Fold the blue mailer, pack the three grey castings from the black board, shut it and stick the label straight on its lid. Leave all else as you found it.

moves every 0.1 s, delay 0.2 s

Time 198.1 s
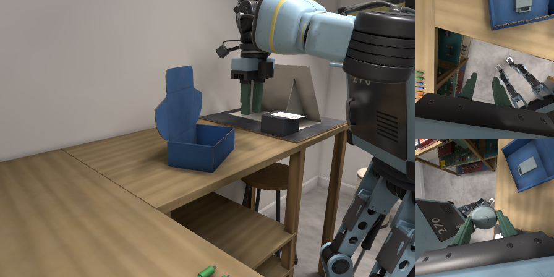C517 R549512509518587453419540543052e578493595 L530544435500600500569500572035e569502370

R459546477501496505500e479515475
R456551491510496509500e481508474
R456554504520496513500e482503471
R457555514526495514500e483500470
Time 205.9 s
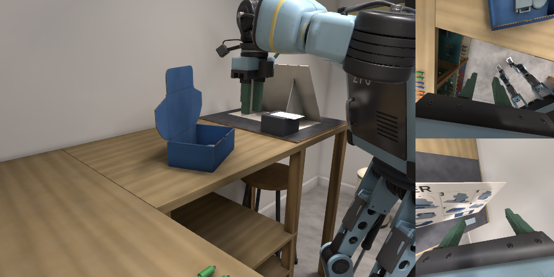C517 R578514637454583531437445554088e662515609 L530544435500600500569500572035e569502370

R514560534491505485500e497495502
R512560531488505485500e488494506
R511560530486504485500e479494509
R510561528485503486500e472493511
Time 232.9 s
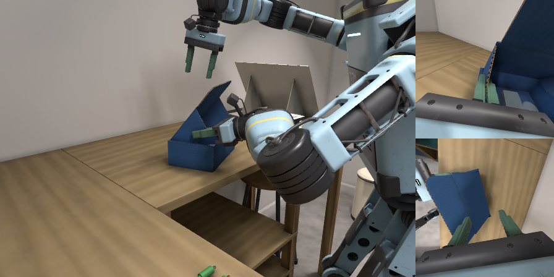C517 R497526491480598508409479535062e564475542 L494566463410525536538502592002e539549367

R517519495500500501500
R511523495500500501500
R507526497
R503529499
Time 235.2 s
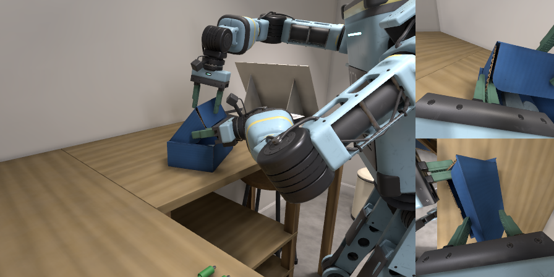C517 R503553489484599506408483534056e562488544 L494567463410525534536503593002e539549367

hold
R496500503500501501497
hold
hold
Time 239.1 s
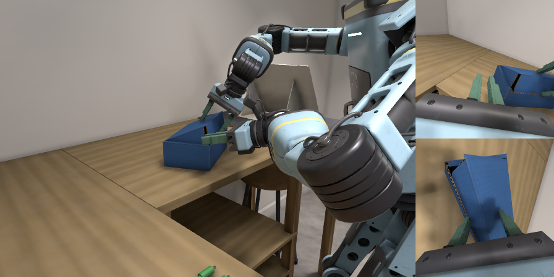C517 R507566488459590514414457527062e562499548 L502562438410524537538502592014e548541341

R510514496497500490500
R507516498
R503515499
R502511499
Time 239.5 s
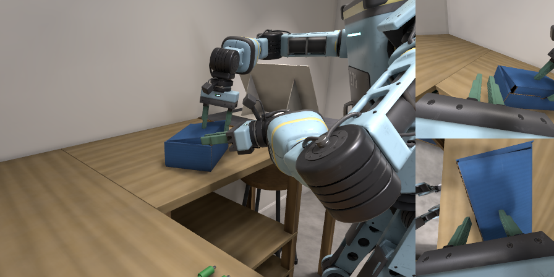C517 R511569486489599503405488529062e562503546 L501562438410524537538502592014e548541341

R501506500
hold
R501495500
R501481499
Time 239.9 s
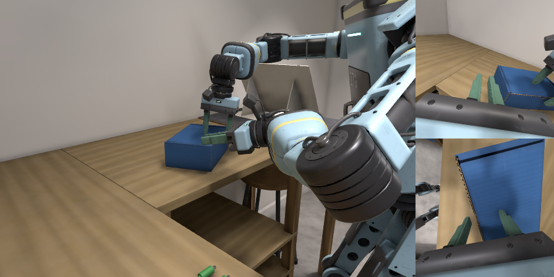C517 R511573486490599504405489529062e562506546 L501562438410524537538502592014e548541341

R500473499
R500483500
hold
hold
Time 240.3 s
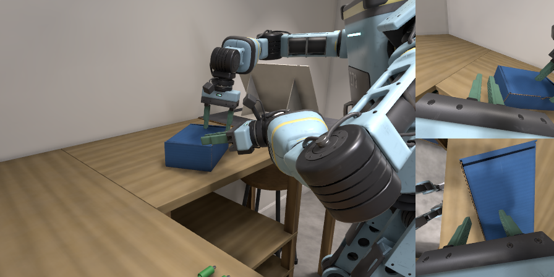C517 R512567486490599503405489529062e562503546 L501562438410524537538502592014e548541341

hold
B499501498
B497505489
B493511475
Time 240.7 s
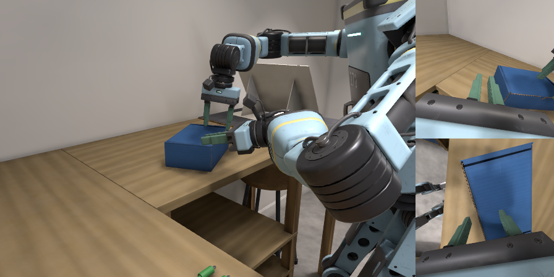C517 R512566486490599503405489529062e562502547 L501562438410524537538502592014e548541341

B489518461
B486524449
B484528439
B483532432
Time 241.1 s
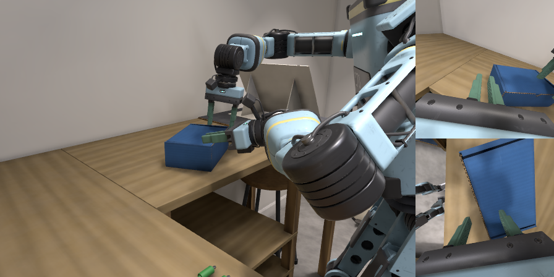C517 R516566489490599504407490536062e570502546 L502562442413524543545502590014e542541342

B482534428
B482534427
R500500499 B482532430
B484529437
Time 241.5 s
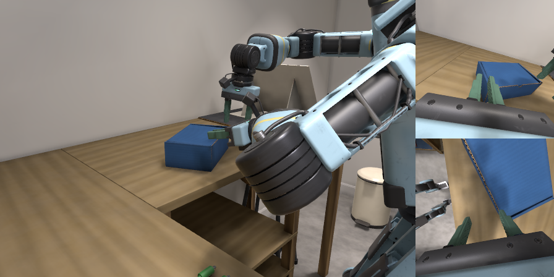C517 R530566495491599506416489554062e594502540 L507562451423524559561502579014e526541345

B486525445
B489520456
B492514469
B495507483
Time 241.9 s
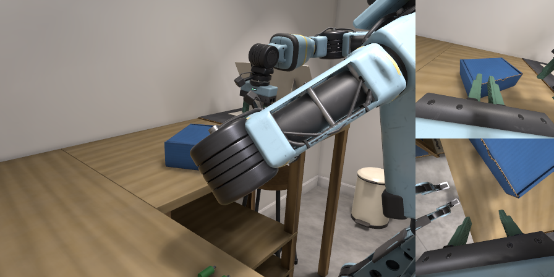C517 R544566498492599508428489569062e616502530 L513562459436524573576502565014e511541352

hold
hold
hold
hold
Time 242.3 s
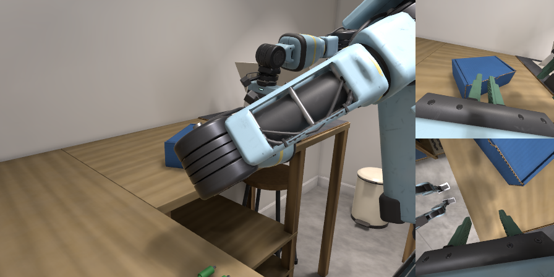C517 R549566498493599508433489573062e622502526 L516562462441524577580502561014e507541355

hold
hold
hold
hold
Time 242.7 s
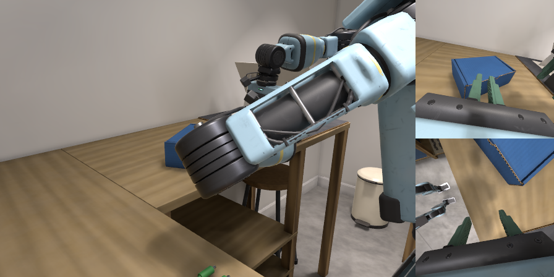C517 R549566498493599508433489573062e622502526 L515562462441524577579502561014e507541355

Le503505498
Le509514494
L501500500e514520491
Le516522491
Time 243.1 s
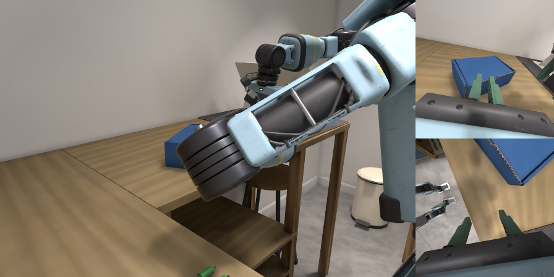C517 R549566498493599508433489573062e622502526 L515562462441524577579502561014e507541355

Le518522491
Le519522492
L500499501e521522493
Le522522494
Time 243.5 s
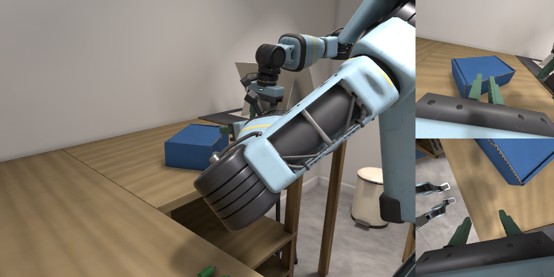C517 R549566498493599508433489573062e622502526 L516562462441525577580502561014e514551351

Le523522494
L500500500e525523495
Le527522496
Le529521498
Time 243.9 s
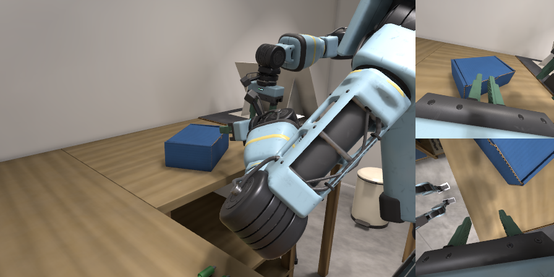C517 R549566498493599508433489573062e622502526 L515562462441525577579502561014e523560348

L500499500e530521499
Le531521501
Le533520503
L500499500501500501500e534518504
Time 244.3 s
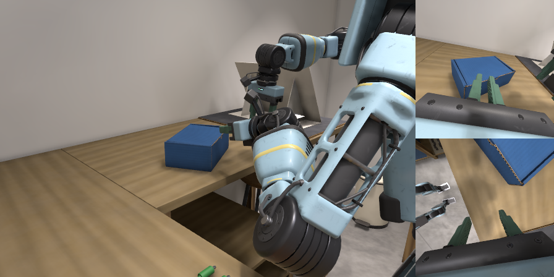C517 R549566498493599508433489573062e622502526 L515562462441525577579502561014e536569347

Le535517506
L500500500e536515508
Le536513510
Le535511512
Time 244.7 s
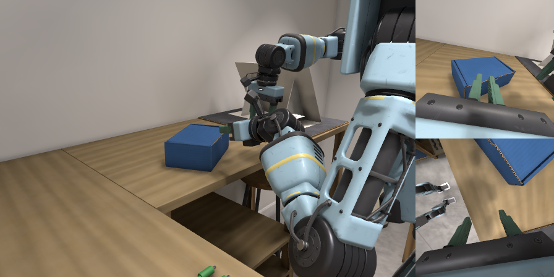C517 R549566498493599508433489573062e622502526 L515562462441524577580502561014e550577349

Le536510513
Le535508515
L500499500e535506516
Le534504517
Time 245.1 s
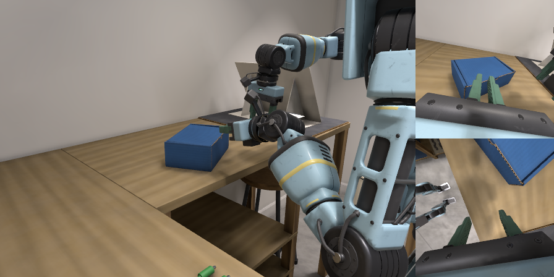C517 R549566498493599508433489573062e622502526 L515562462441524577580502561014e566582354

L500499500e533502518
R503499501501500501470 L498499501499501500510e522501516
R516495510504500504500 L491495503495511500500e471499501
R530490519507500507500 L484489506490522501500e419492486
